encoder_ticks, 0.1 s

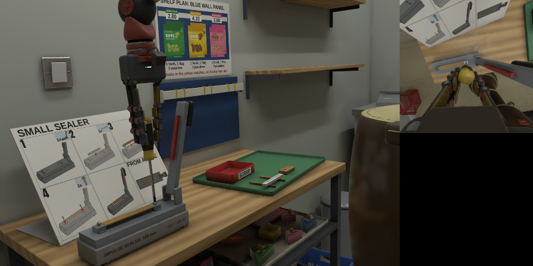R joints -40 22 31 82 0 45 28, 499 391 241, -1 -1 -100, 20 -98 1, 31. Torso joints 354. Camera -318 636 380, 90 -41 -17, -42 -90 -5
1595,2304,2403,2985,2047,2555,2372,31,354

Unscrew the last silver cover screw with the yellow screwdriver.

1594,2304,2403,2984,2047,2555,2691,22,354
